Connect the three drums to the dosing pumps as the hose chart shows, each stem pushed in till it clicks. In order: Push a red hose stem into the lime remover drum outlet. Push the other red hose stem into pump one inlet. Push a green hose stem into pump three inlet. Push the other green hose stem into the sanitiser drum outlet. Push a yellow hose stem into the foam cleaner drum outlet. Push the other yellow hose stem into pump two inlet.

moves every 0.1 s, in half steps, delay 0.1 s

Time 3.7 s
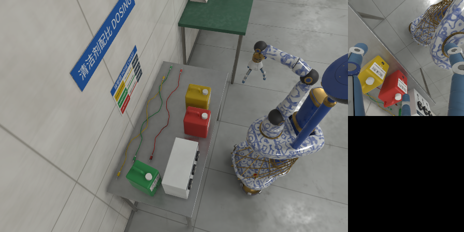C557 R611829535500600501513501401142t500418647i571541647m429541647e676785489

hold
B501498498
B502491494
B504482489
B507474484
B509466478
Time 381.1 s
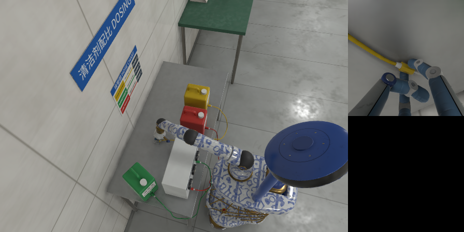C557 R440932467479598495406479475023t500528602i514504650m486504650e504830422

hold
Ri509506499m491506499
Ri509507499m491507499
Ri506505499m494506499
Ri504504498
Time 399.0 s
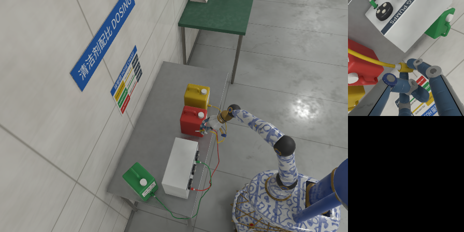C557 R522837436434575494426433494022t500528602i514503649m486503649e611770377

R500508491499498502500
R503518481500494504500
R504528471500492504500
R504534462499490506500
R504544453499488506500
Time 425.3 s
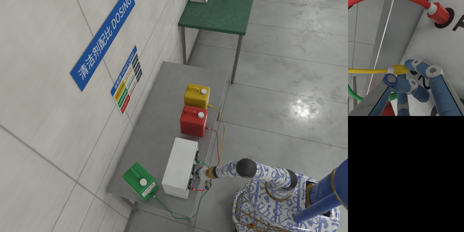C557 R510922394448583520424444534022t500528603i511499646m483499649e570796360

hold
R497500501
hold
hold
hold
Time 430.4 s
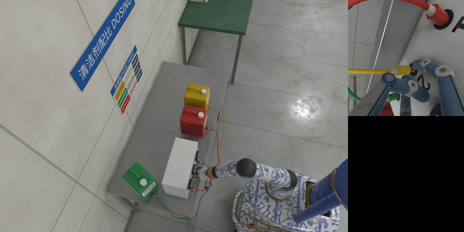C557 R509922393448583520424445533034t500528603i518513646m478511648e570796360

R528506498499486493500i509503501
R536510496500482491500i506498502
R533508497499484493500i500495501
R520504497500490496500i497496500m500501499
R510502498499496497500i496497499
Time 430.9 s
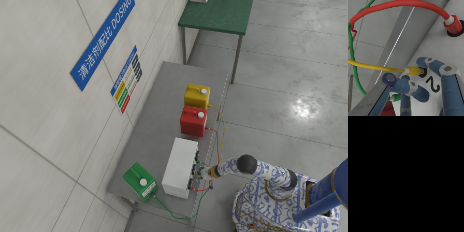C557 R516924393451586515418449524039t500528603i526515647m478511648e571794365

hold
R500500500
Ri491495500m509495500
Ri488493499m513493498
Ri487493498m513493498
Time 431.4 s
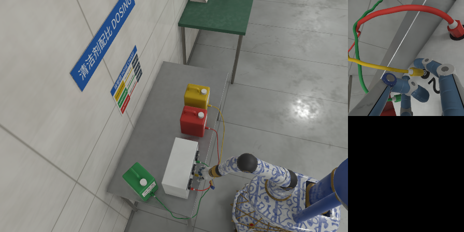C557 R517924392452586514417450523035t500528603i521512647m479512647e571794366

Ri486492495m514492495
Ri485492494m515492494
Ri484493493m516492492
Ri483494492
Rm515495492
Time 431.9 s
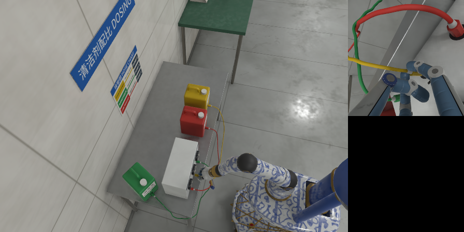C557 R517924392451586514417450523017t500528603i510503646m490503646e571794366

Rt500500499i484496492m515496492
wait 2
R495494502
R486490506
R476490508
R471494508
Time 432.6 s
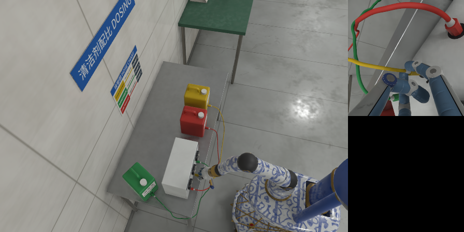C557 R516923393452587514417450523016t500528602i509499645m489499645e572794367

R474496507i485503494m515503494
R479496505i486507496m514507496
R471498508t500500499i487510498m513509498
R458498512m512510498
R461498511i484508495m515507495
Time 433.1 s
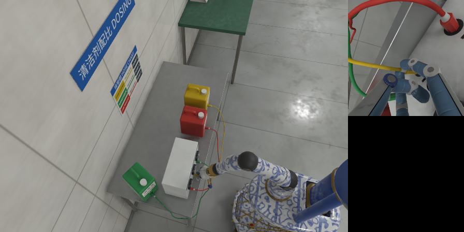C557 R512922394453587513416451523020t500528602i509491642m490492643e572794368

Rt500500501i484507495
hold
hold
hold
R500498500
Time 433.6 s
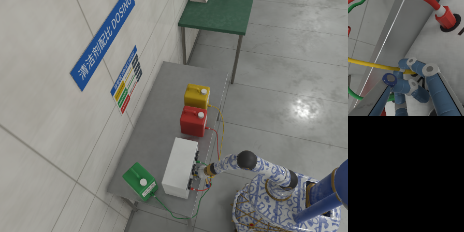C557 R510922394453587513416451523023t500528602i510488641m490489641e571795370

R515500497
R523502494
R522500496t500500499i484504494m515504494
R515500497i483498491m516498491
Ri483494490m517494490
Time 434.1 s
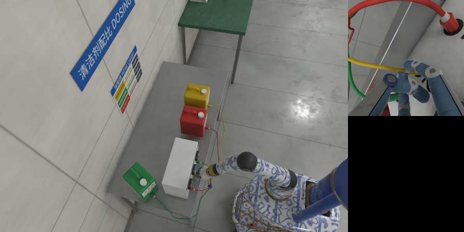C557 R513923393451586513417450523016t500528602i509500646m490501646e572794368

hold
Rt500500501
Ri503503499m497503499
Ri509505499m491505499
R507498499i509505499m491505499
Ri509505499m491505499
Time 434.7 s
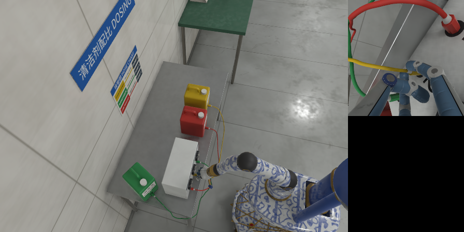C557 R514923393452586513417450523019t500528602i511503645m487503645e572794367

Rt500500499i510508500m489508500
Ri512510501m490509501
Ri509508502m493508502
hold
hold
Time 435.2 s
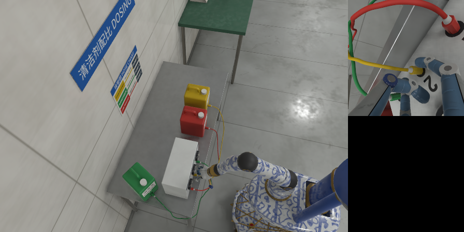C557 R514923393452586513417450523043t500528601i526514646m473514645e572794367

Rt500500501i500501500
hold
Rt500500501
hold
R503496499t500489519i492496500m508496500
R513482496t500454541i497498500m503498500
R524464492501502498500t500443540i503502500m497502500
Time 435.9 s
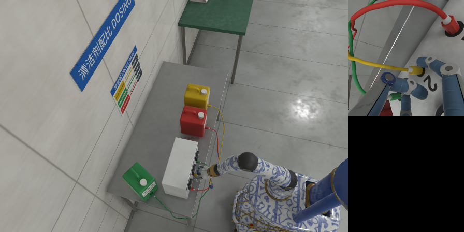C557 R515922393452586513417450523038t500524612i525514646m475514646e572793367

R536440487500502496500t500451524i511506500m489506500
R543420482498502495500t500465507i515508500m485509500
R549408482497500492500t500473502i516509500m484509500
R552402482496500489500t500476501i516510500m484510500
R551398483496500487500t500478500i516510500m484510500
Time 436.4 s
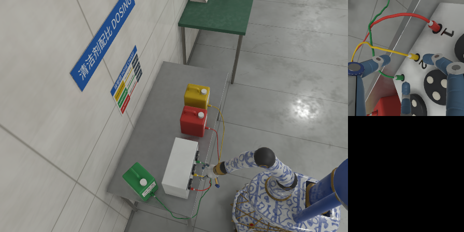C557 R525903389455589513415454524075t500455646i540522647m460523647e589779366

R546396485496500487500t500481500i517510500m484510500
R539404489497500487500t500482500i517509500m483509500
R533418488497500487500t500483501i517509500m483509500
R523438489496500489500t500486501i514508500m486508500
R515458492496500491500t500492500
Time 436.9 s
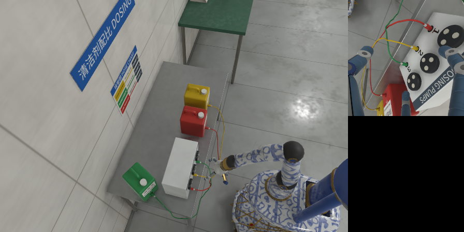C557 R536879386464593511411463526134t500425647i565537647m435537647e618768368

R506478496t500494499
Rt500498499
hold
hold
hold
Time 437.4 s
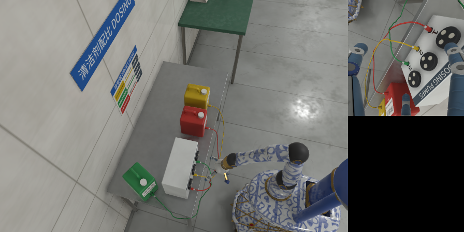C557 R538875385467594510410466527142t500418647i571541647m429541647e622767366

hold
hold
hold
hold
hold
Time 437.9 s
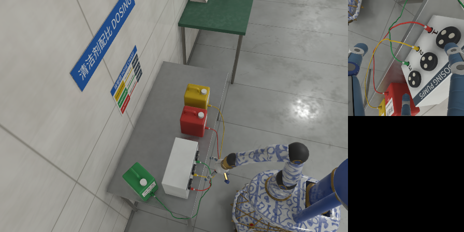C557 R538875385467594510410466527142t500419647i571541647m429541647e622767366

hold
hold
hold
hold
hold
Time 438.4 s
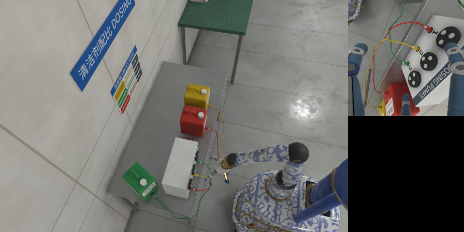C557 R538875385467594510410466527142t500419647i571541647m429541647e622767366

done
